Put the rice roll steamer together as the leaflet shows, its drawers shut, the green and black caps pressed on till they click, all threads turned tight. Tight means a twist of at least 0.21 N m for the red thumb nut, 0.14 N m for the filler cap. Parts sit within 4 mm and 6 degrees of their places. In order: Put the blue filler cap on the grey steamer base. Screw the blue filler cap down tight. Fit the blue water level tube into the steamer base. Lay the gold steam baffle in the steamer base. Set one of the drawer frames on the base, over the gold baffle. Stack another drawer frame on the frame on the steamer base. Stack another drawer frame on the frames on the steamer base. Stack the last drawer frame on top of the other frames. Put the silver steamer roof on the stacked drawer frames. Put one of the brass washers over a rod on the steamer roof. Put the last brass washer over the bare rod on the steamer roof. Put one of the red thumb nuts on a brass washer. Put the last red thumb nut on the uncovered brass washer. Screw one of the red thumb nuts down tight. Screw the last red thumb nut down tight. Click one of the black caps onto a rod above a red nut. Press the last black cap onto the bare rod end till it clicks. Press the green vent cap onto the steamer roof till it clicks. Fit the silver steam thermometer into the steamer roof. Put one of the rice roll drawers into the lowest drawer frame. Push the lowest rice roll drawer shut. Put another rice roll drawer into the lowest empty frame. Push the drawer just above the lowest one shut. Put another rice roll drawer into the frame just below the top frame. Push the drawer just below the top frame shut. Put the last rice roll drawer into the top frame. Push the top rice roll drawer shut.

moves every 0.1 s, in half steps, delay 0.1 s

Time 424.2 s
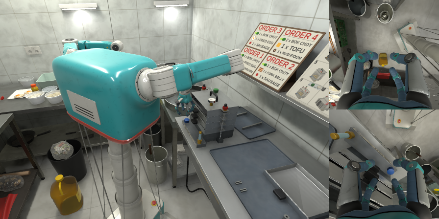C532 R526650483507600500478502598056t500465623i535500623m500534623r468500622e565562436 L422621553500600500592500462040t500526623i526500623m500473623r473500623e349566551

hold
R494498498t500499500i501500500m500501500r492500501
R480494493r491500501
R473490485r492500501
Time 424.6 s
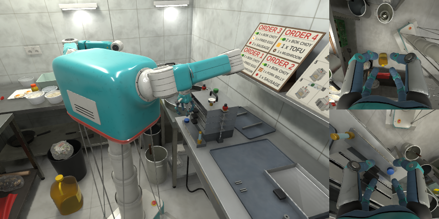C532 R526650483507600500478502598057t500465623i535500623m500535623r465500623e565562436 L422622553500600500592500462040t500526623i526500623m500473623r473500623e349566551

R481486473m500501500r499500500
R495488454r503500500
R509494434500502500500
R524502416
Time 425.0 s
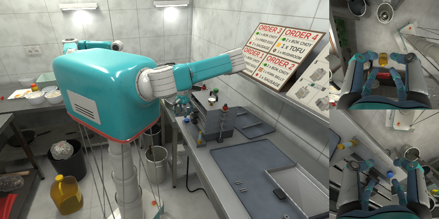C532 R523648473507600500479502598058t500464623i536500623m500535623r463500623e567561431 L422622553500600500592500462040t500526623i526500623m500473623r473500623e349566551

R537506400502502501500
R552510392
R563514391e521486373
R575516393499500502500e509478366
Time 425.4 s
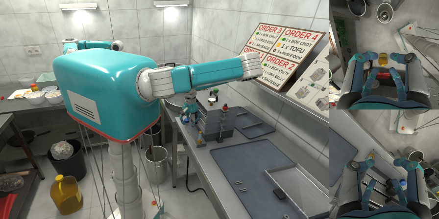C532 R533650454506600501480501598058t500464623i536500623m500535623r464500623e573560414 L422622553500600500592500462040t500526623i526500623m500473623r473500623e349566551

R584518398
R587520403499500502500
R591522404
R592520407500500503500
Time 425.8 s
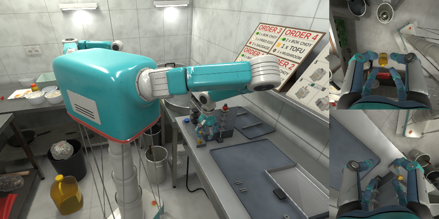C532 R551655432505600500480501598058t500464623i536500623m500536623r464500623e572556384 L422621553500600500592500462040t500526623i526500623m500473623r473500623e349566551

R593520409
R595520410499498502500
R593522409
R593522409
